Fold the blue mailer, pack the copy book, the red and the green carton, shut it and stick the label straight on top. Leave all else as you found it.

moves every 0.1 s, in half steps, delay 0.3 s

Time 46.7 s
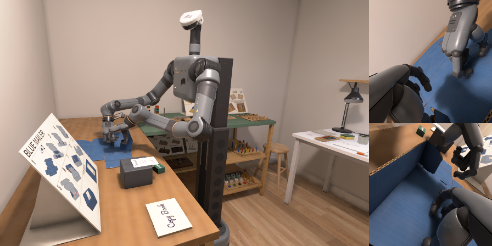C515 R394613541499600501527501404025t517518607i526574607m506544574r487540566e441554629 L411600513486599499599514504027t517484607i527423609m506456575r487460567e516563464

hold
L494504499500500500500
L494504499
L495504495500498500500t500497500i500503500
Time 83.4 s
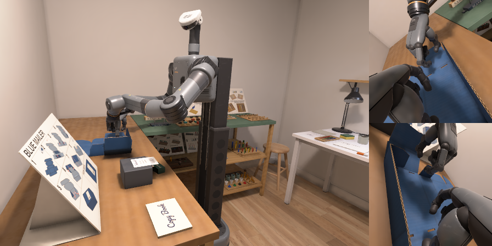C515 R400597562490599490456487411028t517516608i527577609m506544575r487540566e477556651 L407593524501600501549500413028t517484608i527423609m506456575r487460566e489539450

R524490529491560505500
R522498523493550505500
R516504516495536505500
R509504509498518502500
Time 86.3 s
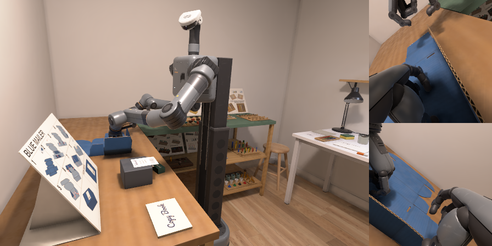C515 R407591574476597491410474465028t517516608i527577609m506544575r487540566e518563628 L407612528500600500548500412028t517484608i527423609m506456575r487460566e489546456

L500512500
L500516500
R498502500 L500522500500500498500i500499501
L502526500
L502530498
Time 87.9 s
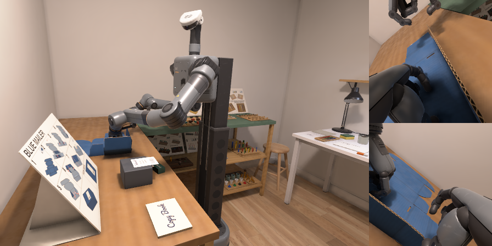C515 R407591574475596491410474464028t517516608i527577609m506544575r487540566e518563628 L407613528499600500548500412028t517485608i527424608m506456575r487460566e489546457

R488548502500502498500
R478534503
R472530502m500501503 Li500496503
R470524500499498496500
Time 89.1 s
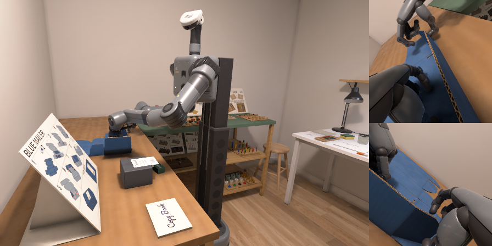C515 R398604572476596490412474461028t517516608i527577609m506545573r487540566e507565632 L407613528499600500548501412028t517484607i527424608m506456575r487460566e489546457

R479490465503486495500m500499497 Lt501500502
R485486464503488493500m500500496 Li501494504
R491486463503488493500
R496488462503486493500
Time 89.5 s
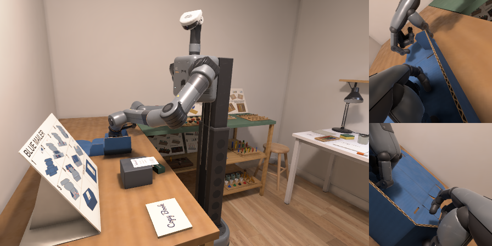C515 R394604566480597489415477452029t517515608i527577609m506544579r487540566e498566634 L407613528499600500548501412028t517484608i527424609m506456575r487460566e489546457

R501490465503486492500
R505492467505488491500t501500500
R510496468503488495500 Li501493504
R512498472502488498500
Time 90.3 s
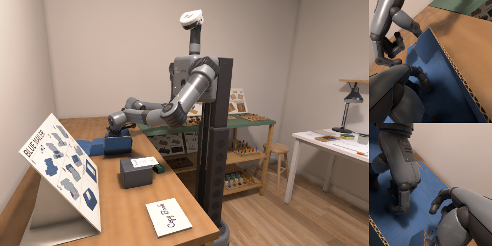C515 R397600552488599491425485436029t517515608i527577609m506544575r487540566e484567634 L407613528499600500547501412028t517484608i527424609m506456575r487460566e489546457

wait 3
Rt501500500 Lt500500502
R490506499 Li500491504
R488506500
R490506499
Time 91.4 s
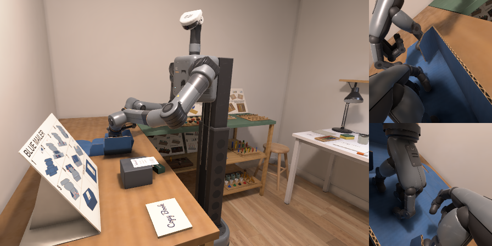C515 R398600550489599491427486433029t517515608i527577609m506544575r487540566e482567633 L407613528499600501548501412028t517484608i527423609m506456575r487460566e489546457

R469504539498520500500i500496499m500500499
R468502555500528498500t500511498i499490497m500499497r500500498 Lt500501503
R473500563503532495500t501516497i499486495r500500497
R486500567505532493500t500513497m500500497r500500497
R499498561505530491500t499494502i500506503m500501502r500500502 Li501489504
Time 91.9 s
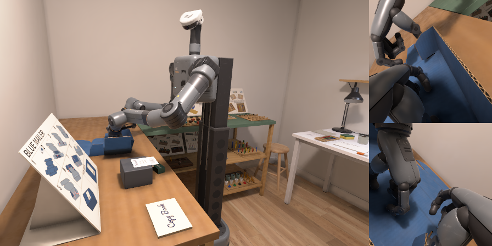C515 R396600554489599491422485439025t518518607i526574609m506544575r487540566e484567633 L407613528499600501548501412028t517484608i527424609m506456575r487460566e489546457

R521498547503518493500
R537500533502506498500i501510504
R546502524
R543502516
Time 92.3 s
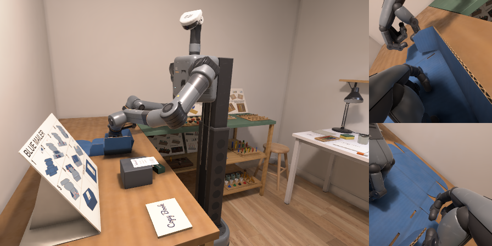C515 R394599568491600495410490458006t518530605i526563605m506544572r487540564e490568633 L407613528499600501548501412028t517484608i527424609m506456575r487460566e489546457

R534504497 Li501488504
R525504476
R517504463
R510504460
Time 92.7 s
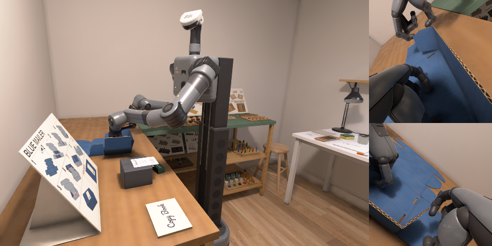C515 R404598573492600496409491461022t517520608i526573609m506544575r487540567e501565636 L407613528499600501548501412028t517484608i527424609m506456575r487460566e489546457

R507506463
R507506465 Li501488504
R505508467
R506508469i500501500 Li501487504
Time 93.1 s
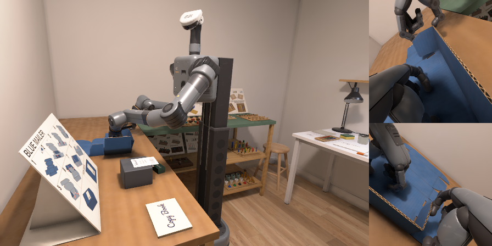C515 R409598567492600496409491461022t517520608i526573609m506544575r487540567e504565633 L407613528499600501548501412028t517484608i527423609m506456575r487460566e489546457

R506508469
R502508473
R500506484
hold
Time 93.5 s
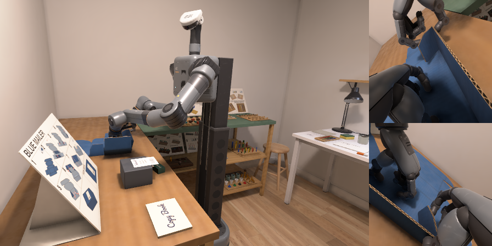C515 R411599560492600496409491461023t517520608i526573609m506544575r487540567e504567629 L407613528499600501548501412028t517484608i527423609m506456575r487460566e489546457

Ri500499500 Li501487504
hold
Rt501503500i500497500
R492504499t501505500i500495500
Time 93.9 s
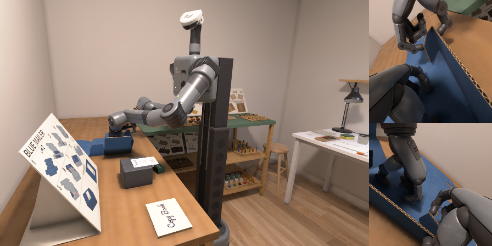C515 R413600556492600496409491460023t517519608i526574609m506544575r487540567e504568626 L407613528499600501548501412028t517484608i527423609m506456575r487460566e489546457

Rt500503500i500499500
R492504499t500502499i500498499m500500499r500500499 Lt500502503
R492504499t501504498i500496498m500500497r500500497 Li501486504
R490504499t501507498i500494497
Rm500500497r500500497
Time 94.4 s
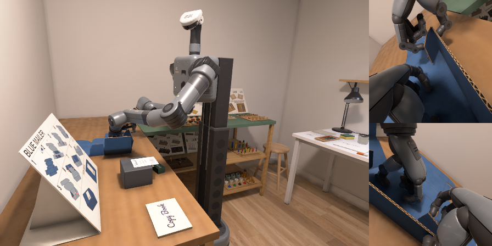C515 R413600556492600496409491460019t517522608i526570609m506544575r487540567e504568626 L407613528499600501548501412028t517484608i527423609m506456575r487460566e489546457

R492504499t500507499i499494499m500500497r500500497
R492502497m500500497r500500497
Rt500505499i499495500m500500497r500500497
R490504499m500500497r500500497
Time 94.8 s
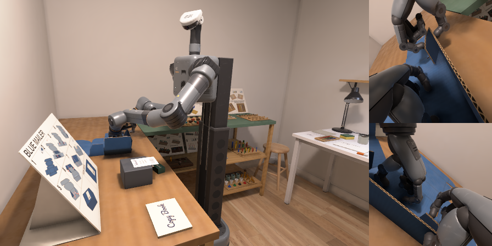C515 R412600556492600496409491460013t518526607i526566607m506544572r487540564e503568626 L407612528499600501548501412028t517484608i527423609m506456575r487460566e489546457

R490504499502500500500t500502500i500499501m500500497 Li501487504
Ri500499501m500500497r500501498
Rt500502500m500500497 Lt500503503
Rt500503500i500498500r500501499
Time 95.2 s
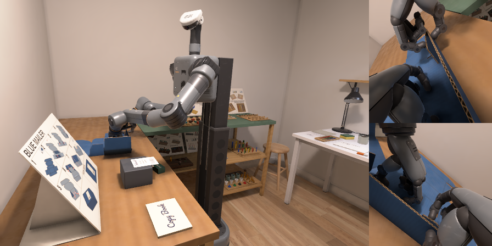C515 R412600556492600496409491460006t517531606i525561607m506544568r487540560e503568626 L407612528499600501548501412028t517484608i527422609m506456575r487460566e489546457

Ri500497499r500501499
Rt500503499r500501499
Rt500503499i500497499
Lt499503503i501488504
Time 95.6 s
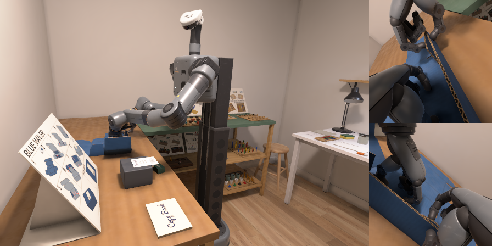C515 R411600556492600497409491460005t517531607i525561608m506544565r487541558e502569626 L407612528499600501548501412028t517484608i527422609m506456575r487460566e489546457

Ri500498500
Rt500503499
hold
Rt500504500i500498500
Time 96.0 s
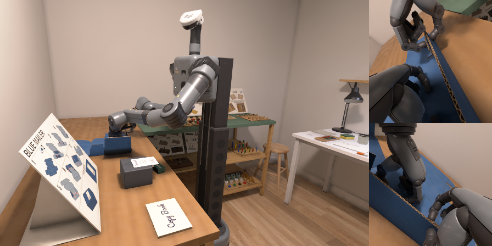C515 R411600556492600497409491460003t517533607i525559607m506544564r487542557e502569626 L407612528499600501548501412028t517484608i527422609m506456575r487460566e489546457

hold
Rt500504499i500498499
Rt500505498i500497498
Ri500496498r500501500
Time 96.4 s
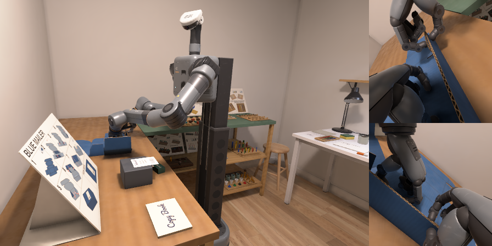C515 R411600556492600497409491460001t517533607i525558608m506544564r487542557e502569626 L407612528499600501548501412028t517484608i527423609m506456575r487460566e489546457

hold
Rt500501500i500499500r500500499
Rt500499500i500501500r500499500
Rt500498500i500502500 Lt499504503
Rt500498500i500503500
Rt500497500i500503500
Rt500494500i501506500m500500502r500500502
Rt500489501i501513500m500499505r500499505 Li501489504
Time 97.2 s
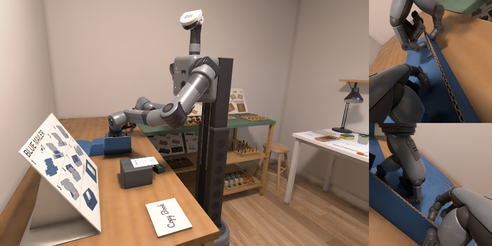C515 R411600556492600497409491460003t517532607i525559608m506544564r487542557e502569625 L407612528499600501548501412029t517484608i527422609m506456575r487460566e489546457

Rt501484500i502519500m500500506r500499505
Rt501486500i502518499m500500506r500499506
Rt500493500i501508500m500500506r500499505
Rt500499500i500499500 Lt499503503
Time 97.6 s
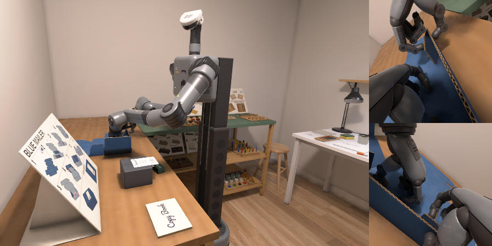C515 R411600556492600497409491460016t517524608i526569608m506544567r487541560e502569626 L407612528499600501548501412029t517485608i527423609m506456575r487460566e489546457

Ri500495501r500500502
Rt500501500m500501502
Ri500496501m500501502
Rm500501502
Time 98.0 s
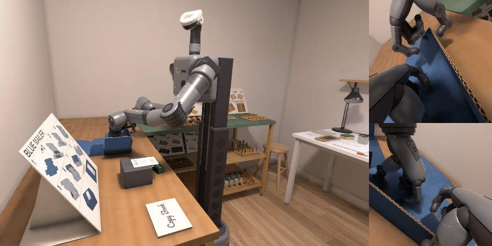C515 R411599556492600497409491460031t518515608i527581608m506543573r487540566e502569626 L407612528499600501548501412029t517485608i527423609m506456575r487460566e489546457

R494504501i500496500m500500502
R494498501m500500502
R494490501m500500502
R494484501
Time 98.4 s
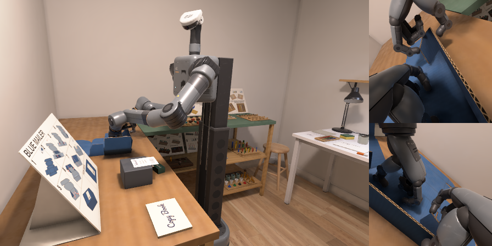C515 R411599556491600497409491460029t518515608i527578610m506544574r487540566e502569625 L407612528499600501548501412029t517485608i527423609m506456575r487460566e489546457

R494480499m500500499 Lt499502502
R494482499i500501500
R494482499i500502500
R494482501 Li501490504
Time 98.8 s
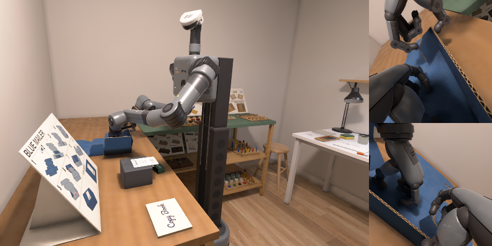C515 R411596556492600497409491460028t518515608i527575609m506544576r487540566e502569625 L407612528499600501548501412029t517485608i527423609m506456575r487460566e489546457

R494484501
hold
Lt499502503
hold
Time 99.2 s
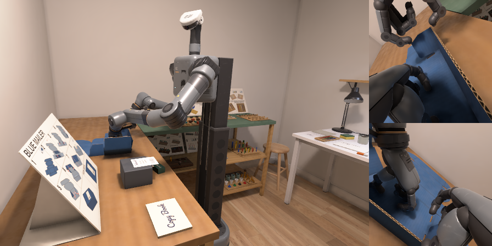C515 R411592556492600497409491460029t518515608i527577609m506544575r487540566e501569625 L407612528499600501548501412029t517485608i527423609m506456575r487460566e489546457

R494502499
R486500500500496498500
R452490503500472498500
R416480506498448498500
R402488506498434500500
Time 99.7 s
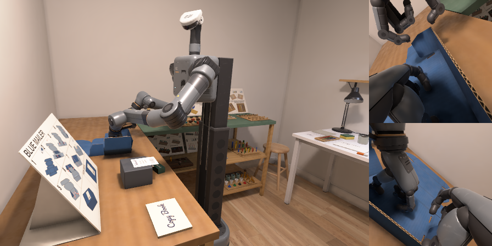C515 R411591556492600497409491460029t518515608i527577609m506544575r487540566e500569624 L407612528499600501548501412029t517485608i527423609m506456575r487460566e489546457

R404504508498432500500
R411522511498432498500
R415534510496432499500
R419542512496434501500
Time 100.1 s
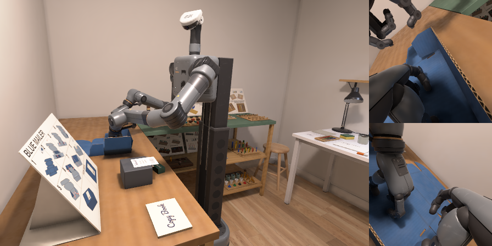C515 R398588556493600494426491433029t518515608i527577609m506544575r487540566e482568631 L407612528499600501548501412029t517485608i527423609m506456575r487460566e489546457

R423544511496434501500
R427544513496434499500 Lt499501502
R431542512498436498500
R445532510498448500500
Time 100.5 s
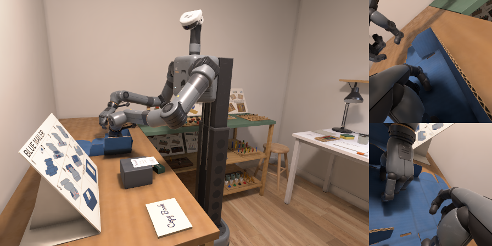C515 R382594558497600491467491406029t518515608i527577609m506544575r487540566e458559638 L407612528499600501548501412029t517485608i527423609m506456575r487460566e489546457

R460522506498462500500
R479514505498478500500 Lt499501503i501491504
hold
R494504501
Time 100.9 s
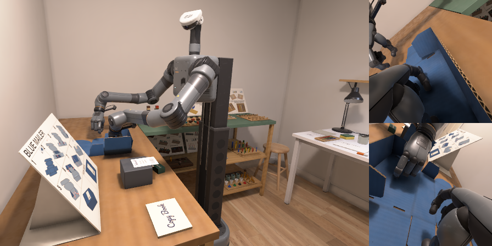C515 R369602560502599489512489401029t518515608i527577609m506544575r487540566e439551629 L407613528499600501548501412029t517485608i527423609m506456575r487460566e489546457

hold
R494506499
R494516499502502500500
R494526501504502499500
